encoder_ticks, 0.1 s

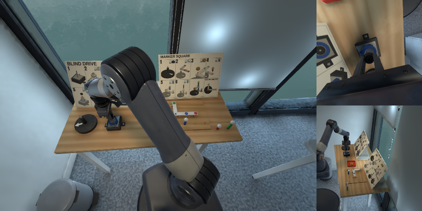R joints -36 46 77 0 57 -44, 473 297 99, 1 0 -100, -99 17 -1, 25. Torso joints 461. Head -14 52. Camera 14 137 719, 60 -15 -79, -24 -97 0
1641,2569,2925,2043,2693,1543,25,461,1888,2640

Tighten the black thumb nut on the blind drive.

1642,2569,2926,2048,2692,1845,19,461,1888,2640
